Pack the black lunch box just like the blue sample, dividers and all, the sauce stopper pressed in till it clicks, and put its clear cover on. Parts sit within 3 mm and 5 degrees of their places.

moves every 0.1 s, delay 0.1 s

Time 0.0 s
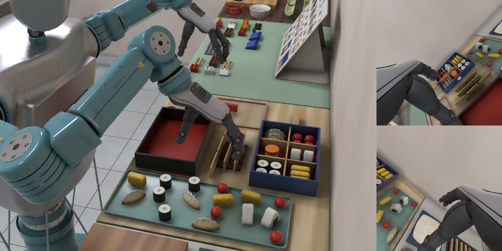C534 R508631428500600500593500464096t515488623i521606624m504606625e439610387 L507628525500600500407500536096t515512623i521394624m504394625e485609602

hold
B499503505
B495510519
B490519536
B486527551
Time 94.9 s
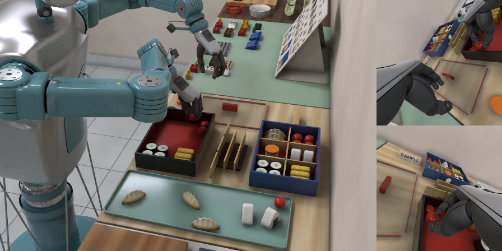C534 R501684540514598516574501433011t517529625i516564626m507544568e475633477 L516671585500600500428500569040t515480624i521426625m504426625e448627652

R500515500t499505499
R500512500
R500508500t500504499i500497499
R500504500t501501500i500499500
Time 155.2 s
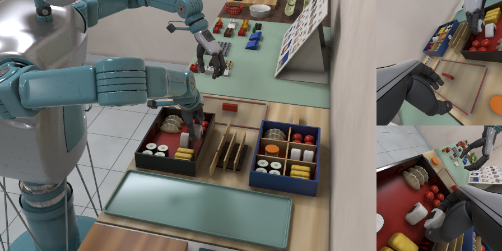C534 R504684517516598490526505596029t515515624i515575625m506544569e467602439 L516671585500600500428500569040t515480624i521426625m504426625e448626652

hold
hold
R500506500
R500512501501501501500
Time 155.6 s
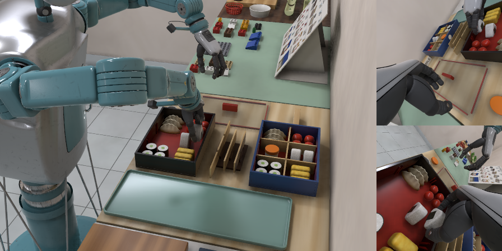C534 R505684517516598490526505596029t514515624i515575625m506544569e467602439 L516671585500600500428500569040t515480624i521426625m504426625e448626652

R500515500
R500515499
R499512498
R499508498t500504500i500497500
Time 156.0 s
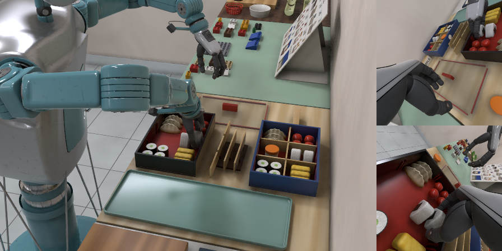C534 R504691517515598491527505596029t514515624i515575625m506544569e468606439 L516671585500600500428500569040t515480624i521426625m504426625e448626652

Rt500501500i500499500
R500501499t500499500i500501500
Rt500498500i500501500
Rt500498500i500502500
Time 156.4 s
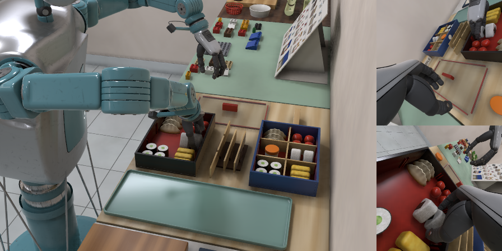C534 R504692516515598491527504596031t514514625i515577626m506544569e468607439 L516671585500600500428500569040t515480624i521426625m504426625e448626652

Rt500498500i500502500
Ri500503500
Rt501500500m500500503
Rm500500504
R500496500m500500504e500495503
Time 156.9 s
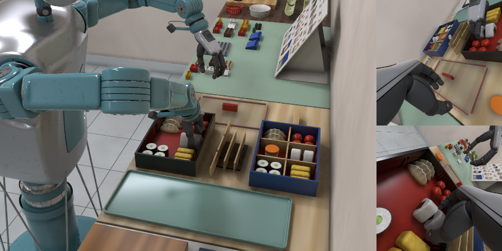C534 R504692516515598491527504596034t514512625i515580626m506544570e468607439 L516671585500600500428500569040t515480624i521426625m504426625e448626652

R500492500m500500503
R500488500
R500487500
R500489500m500500501
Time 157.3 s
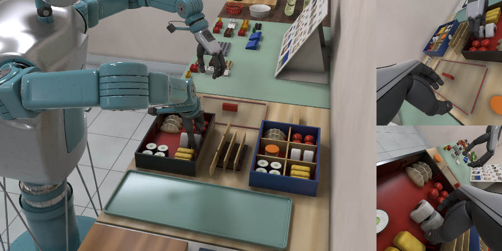C534 R504688516515598491527504596034t515513625i515580626m506543574e468605439 L516671585500600500428500569040t515480624i521426625m504426625e448627652

R500492500
R500496500
hold
hold
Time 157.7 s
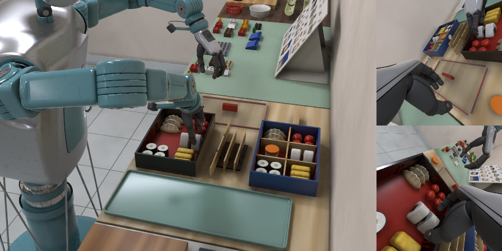C534 R504685516515598491527504596034t515513625i515580626m506543574e467603438 L516671585500600500428500569040t515480624i521426625m504426625e448627652

R500493500 L501501494500498500500t500495500i500506500m500505500
R499485499 L501502485500497499500t500489500i500512500m500511500
R496476493 L502503473500495499500t500489500i500512500m500512500
R490471484500500501500 L504505461499492498500t500497500i500503500m500501500
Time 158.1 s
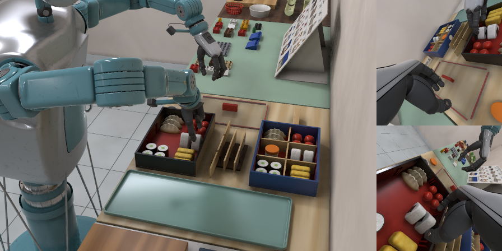C534 R504681516515598491527504596034t515513625i515580626m506543574e466602438 L517671581501600500426501567026t515474624i521433626m504433625e450627651

R482478469501499502500e477491467 L505506450499490498500t501487496i500509497m500504498
R475488457502499503500e469497456 L505507444499489498500t500498500i500502500m500503500
R470495450502500504500 L506507441499488498500t500498500
R468498448502500504500 L506507441499488497500i500499501m500499501
